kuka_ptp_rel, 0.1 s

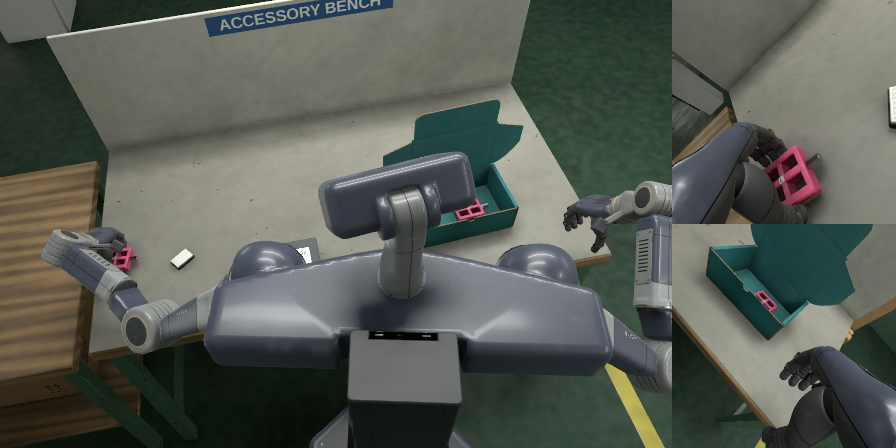R joints 96 61 -67 101 82 -89 -33, 379 -421 132, -8 -4 -100, 87 49 -9, 60, tips 15 9 125, 21 84 125, 4 84 125, -13 85 122, -28 87 109. L joints 85 63 -49 37 74 -69 -60, 376 711 23, 0 -1 -100, -100 -7 0, 61, tips 15 -7 124, 21 -81 125, 4 -84 125, -12 -84 122, -28 -76 109. Torso joints 545. Base. Camera -380 26 1172, 60 9 -79, 6 -100 -6

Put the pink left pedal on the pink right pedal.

R: PTP_REL {A1 0.05, A2 -0.18, A3 -0.17, A4 -0.01, A5 -0.17, A6 0.12, A7 -0.10}
R: GRIP(59.6)
L: PTP_REL {A1 0.49, A2 1.24, A3 -0.03, A4 1.53, A5 0.12, A6 -1.52, A7 1.73}
L: GRIP(41.5)
L: SET_thumb({thumb_x 1.9, thumb_y -14.5, thumb_z -6.0})
L: SET_index({index_x 0.0, index_y 8.1, index_z -1.1})
L: SET_middle({middle_x 0.0, middle_y 4.3, middle_z -1.0})
L: SET_ring({ring_x 0.0, ring_y 2.1, ring_z -1.0})
SET_torso({t1 1.5})
